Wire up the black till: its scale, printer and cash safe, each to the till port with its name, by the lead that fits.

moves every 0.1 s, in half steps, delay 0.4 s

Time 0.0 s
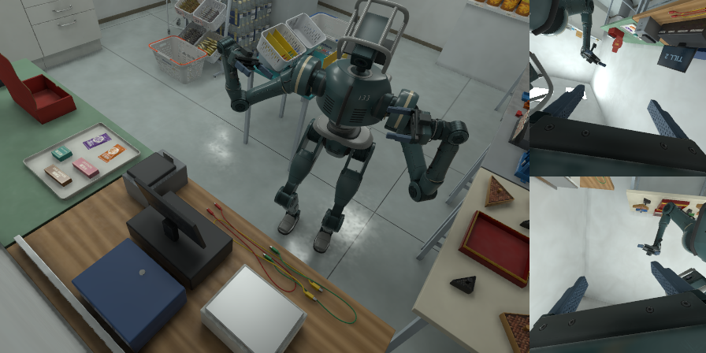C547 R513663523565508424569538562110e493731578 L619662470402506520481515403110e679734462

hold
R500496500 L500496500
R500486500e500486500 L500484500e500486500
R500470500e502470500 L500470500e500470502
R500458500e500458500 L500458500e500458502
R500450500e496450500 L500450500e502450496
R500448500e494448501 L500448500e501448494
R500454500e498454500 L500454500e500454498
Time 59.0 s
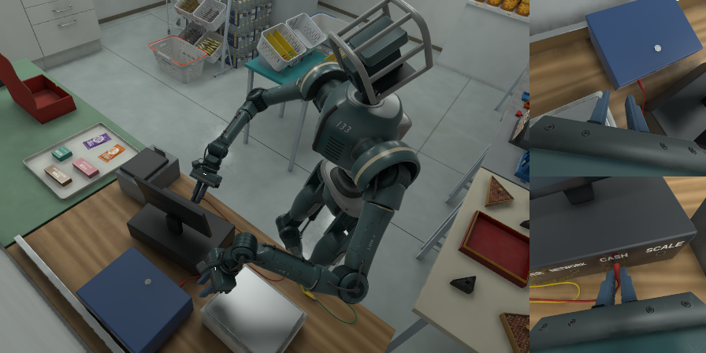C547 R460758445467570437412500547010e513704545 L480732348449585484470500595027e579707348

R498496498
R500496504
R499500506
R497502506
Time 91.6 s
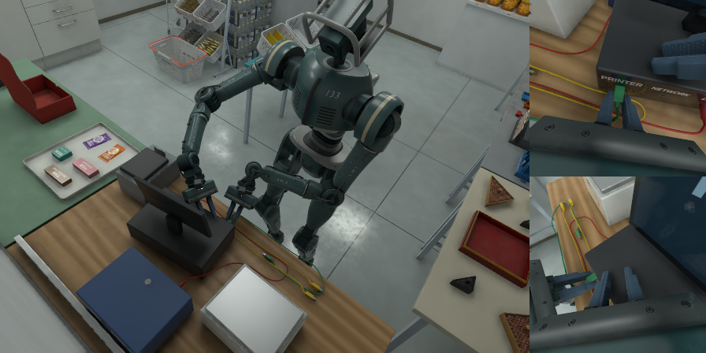C547 R479747419542569441419499441024e463696524 L494760424467571438412501548016e585731446

L487502479
L490502487
L492502487
hold
L492502487498502502500
hold
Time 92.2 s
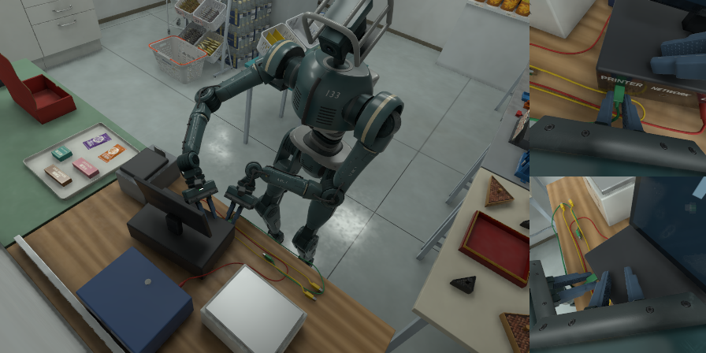C547 R479747419542569441419499441024e463696524 L494760424466571438412501548016e585731446

L493502489
L496502497
L500502504
hold
R501528506
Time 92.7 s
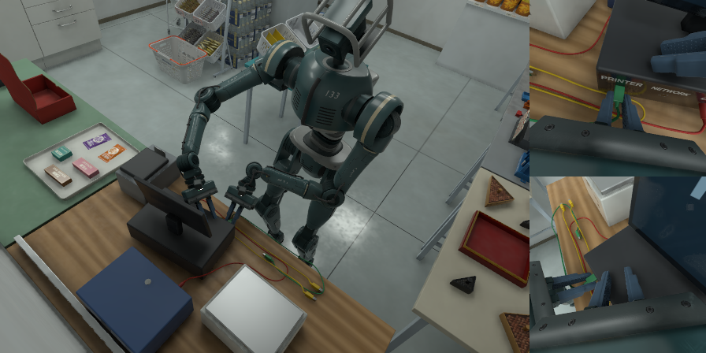C547 R479747418542569441419500441024e463696524 L494760424466570438413500549016e586731446

L500500504
R501526506
R501524506
R501516506 L500500502
R501502508504500503500 L498500500502500500516
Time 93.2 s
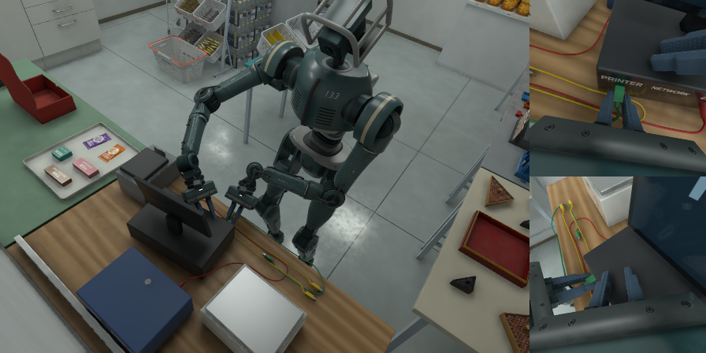C547 R479747418542569441419500441024e463696524 L494760424465569437413500549016e587731446

R501482512504504503500
R499462522502512502510 L500498500
R496466549500528502500 L503486506
R495484575500542502500 L509474507500502500497
R495500593498546500500 L526458501498514500500
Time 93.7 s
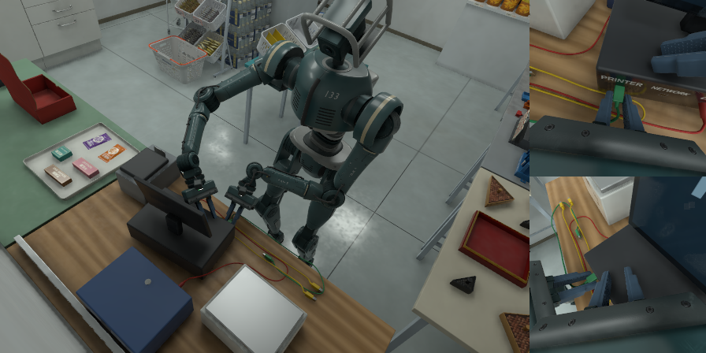C547 R479747419542570442419500442024e462696524 L494760424465570438413500549023e587731446

R497506593498544498500 L547454488498528500500
R500506579500536498500 L567466468498542500500e602498425
R499504559500528498500 L576484448498552500500e629480404
R498504536500518500500 L583498437500556500500e645458398
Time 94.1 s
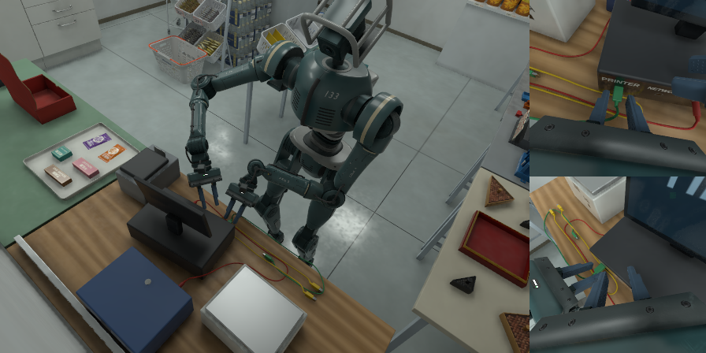C547 R478741431526571435407499462034e458691538 L495756425463570439414500551029e587731446

R500504518500508500500 L587504435500556500500e649434401
R499502508 L587506435500554498500e642408408
R500502502 L588510433500554498500e629384416
L587514435502554498500e610368428
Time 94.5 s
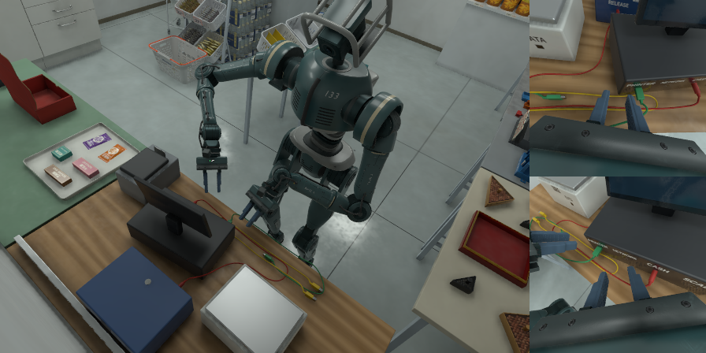C547 R477742447510571430401500486034e459690557 L510750417445569453435501576029e607730431

L585514435502550500500e581360438
L570508445502538500500
L553506459500528500500
L544508466500526500500
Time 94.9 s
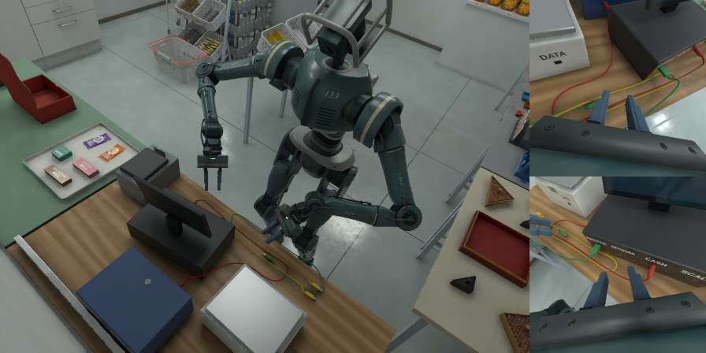C547 R477742449508571430401500488034e459689560 L531751402431570483477502597029e644704408

L543508469500526500500
L542508467500526500500
L544508466502528498500
L546508468502530500500e511510511
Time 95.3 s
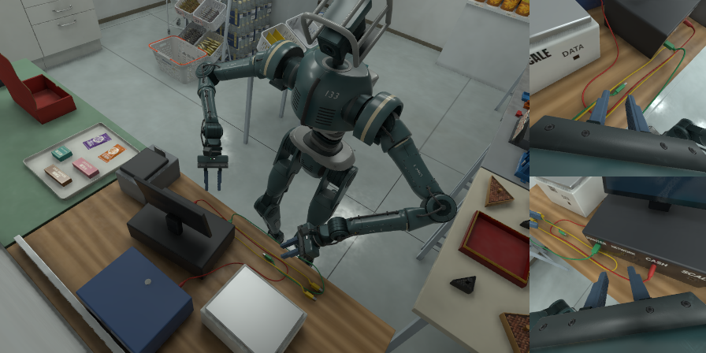C547 R477742449508571430401500488034e459689560 L543753393429570498499501600029e651688402

L548506468500532500500e509516511
L563510458500540500500
L574510447500548500500
L571510451502546500500
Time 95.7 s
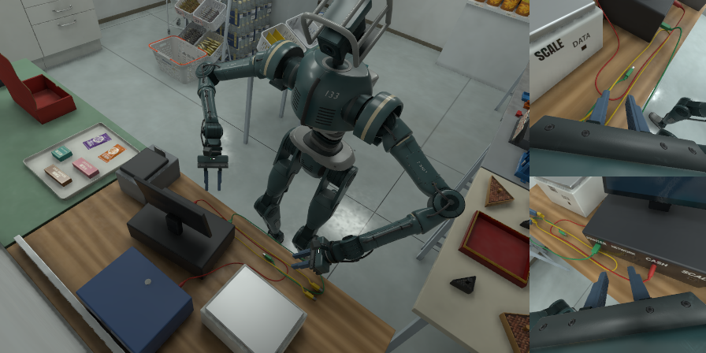C547 R477742449508571430401500488034e459689560 L552754385430571513519501598029e653681401

L558508461500538500500
L536506478500526500500
L519504490500514500500
R500500500
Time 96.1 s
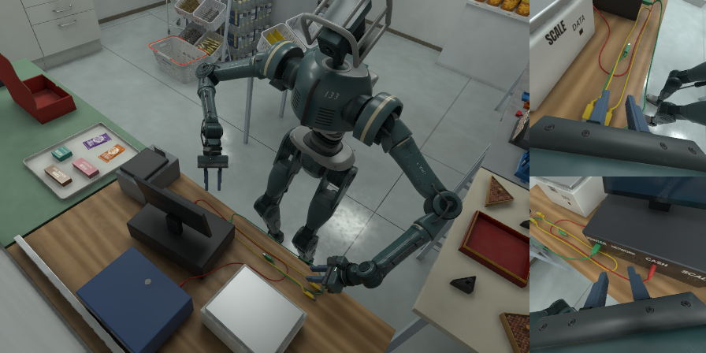C547 R477742449508571430401500488034e459690560 L567756376438571533547500588029e653685402

hold
L500500500
hold
hold
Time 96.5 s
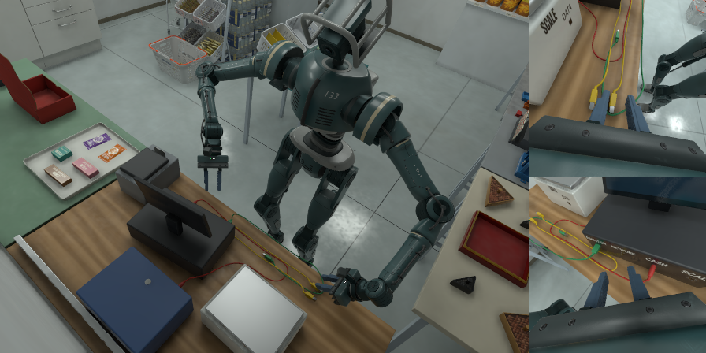C547 R477742449508571430401500488034e459690560 L574757371444570543561500579029e648689401

hold
L500510496500500498492
L499522494
L499534494
L500540496500498500500
L502532498
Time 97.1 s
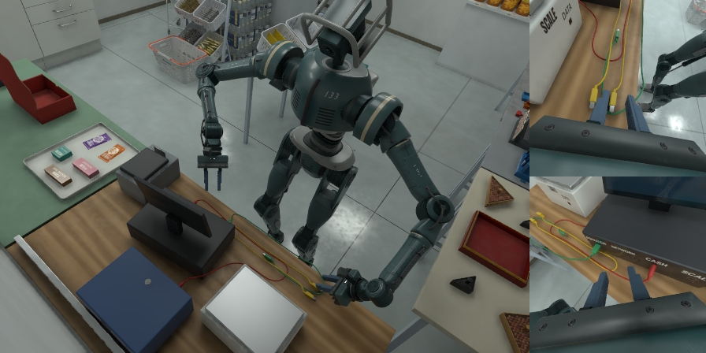C547 R477742449508571430401500488034e459690560 L574757371444570543561500579029e648689401

L500518500
L500506500
L500502500
hold
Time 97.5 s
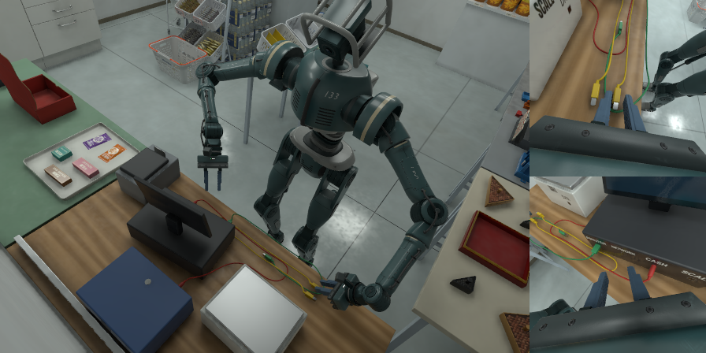C547 R477742449508571430401500488034e459690560 L574763370444571543561500580021e645692401

hold
L502504498
L504506498500500500479
L504504498
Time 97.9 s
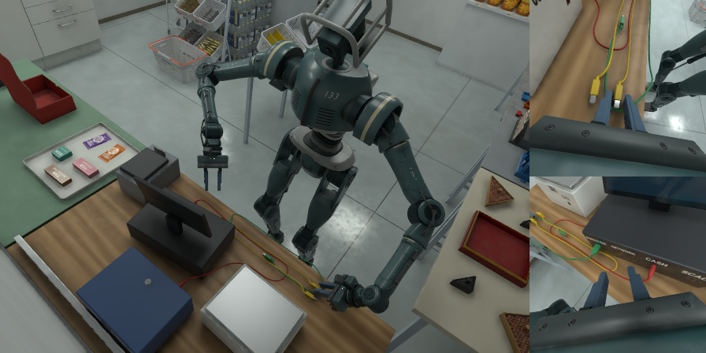C547 R477742449508571430401500488034e459690560 L574766370444571543560500580021e644694401

hold
hold
L500500500
L500488500
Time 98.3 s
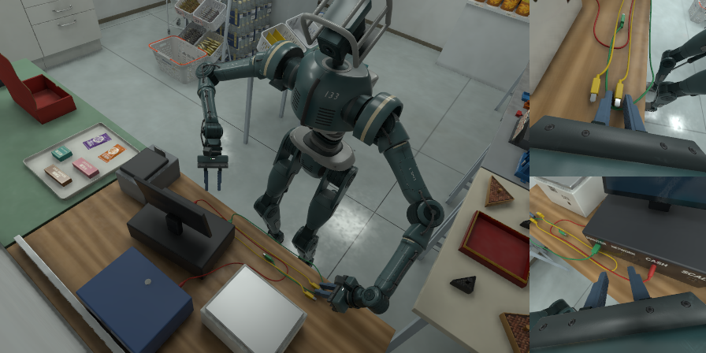C547 R477742449508571430401500488034e459690560 L574767369444571543560500580016e644694401

L496472500498500502500
L476452503495506509500
L453438508492512515500e501480492
L423434515487520524500e489490489
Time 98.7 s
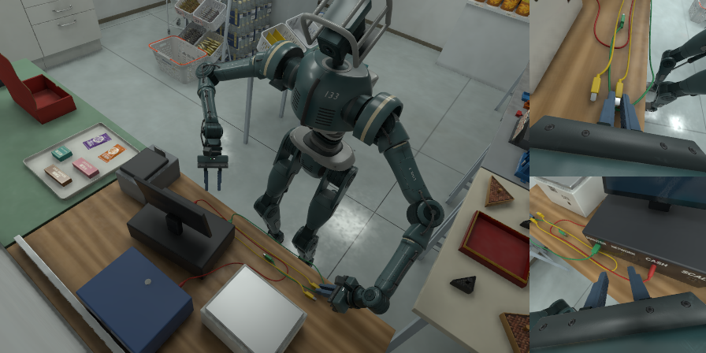C547 R477742449508571430401500488034e459690560 L574766369444571543560500580011e644694401

L400440524482526532500e473508491
L391446533480530537500e463520492
L392450539480530537500e459522495
L393452547480528537500e455524495
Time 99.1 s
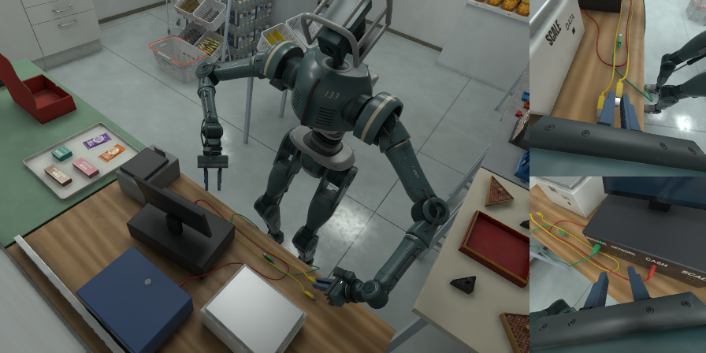C547 R477742449508571430401500488034e459689560 L567755370441568543565509576011e645691400

L396454553480528535500e453524498
L396454557482528534500e443526497
R500498498502502498500 L397456561482528534500e439526499
R503482488507500493500 L401456561482528534500e434522502
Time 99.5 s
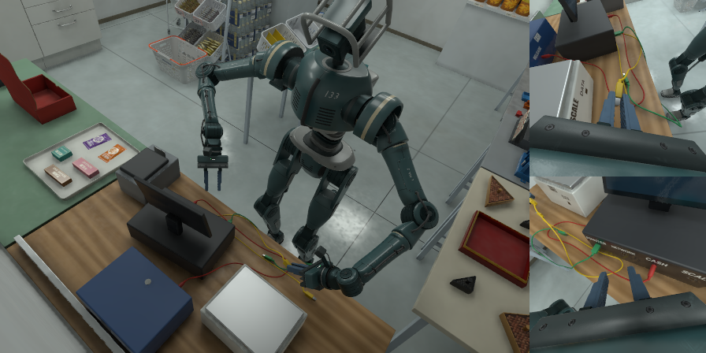C547 R477742449508571430401500488034e459690560 L544744378434559547574537556011e638694399

R507464475514500486500 L403458562482528534500e428520503
R513438456525500475500 L405458560482528534500
R521418437536498465500 L408460558482526532500
R527408428540496461500 L423466548485522528500
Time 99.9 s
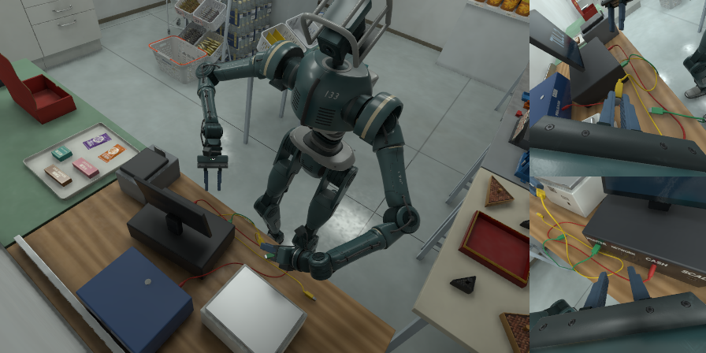C547 R477742448509572431401501489034e459690559 L521734391431549554571563533011e626699398

R533408423541496459500 L442474537489518522500
R535428421538498463500e515462359 L464484522492510513500
R535454421533498470500e529468372 L481492512497504506500
R528492432518498482500e533488403
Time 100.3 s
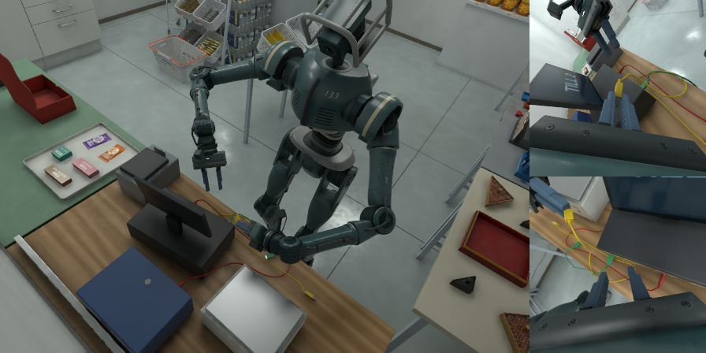C547 R481727438525581447403523490034e455686544 L501725403433540562557582510011e609703399

R521516443507500493500 L498498500500502502500
R512522464 L500498500
R506512479 L500500502500500500500
R501506492
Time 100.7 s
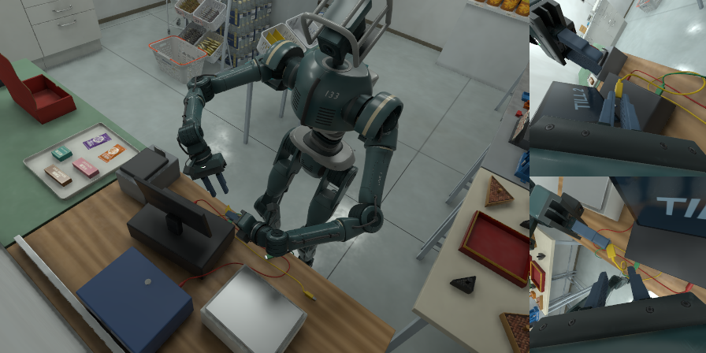C547 R488714421547583470413549497034e458678515 L494722408434537565550586502011e600704401

hold
hold
hold
hold
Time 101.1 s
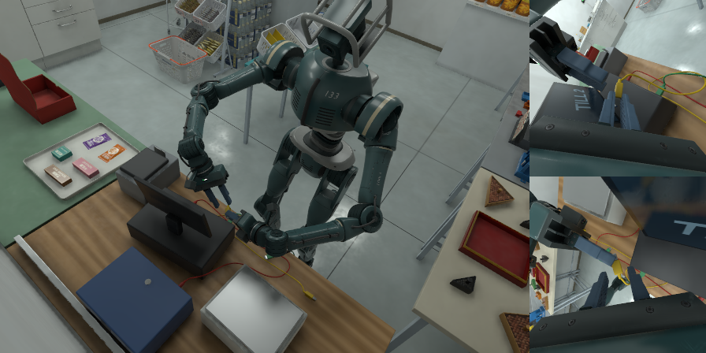C547 R491717414548583471413550498034e463679504 L494722408434537565550587501011e600704401

hold
hold
hold
hold
